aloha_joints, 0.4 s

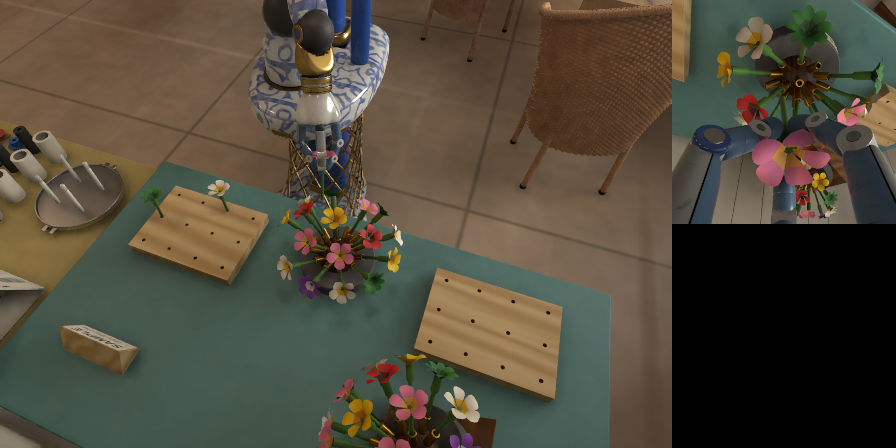R joints -9 5 28 134 -27 18 -27, 403 223 231, 39 17 -90, 1 98 19, 8, tips 0 -10 145, 11 6 146, -11 7 146. Torso joints 565. Base. Camera 967 478 867, -55 -22 -81, -35 94 -1
[-0.164, 0.092, 0.485, 2.346, -0.469, 0.307, -0.463, 0.06, 0.000, -0.010, 0.145, 0.011, 0.006, 0.146, -0.011, 0.007, 0.146, 0.565, 0.000, 0.000, 0.000]

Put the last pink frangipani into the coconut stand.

[-0.602, 0.216, 0.085, 2.383, -1.301, 0.130, 0.440, 0.00, 0.000, -0.007, 0.144, -0.003, 0.003, 0.139, 0.002, 0.004, 0.140, 0.566, 0.000, 0.000, 0.000]
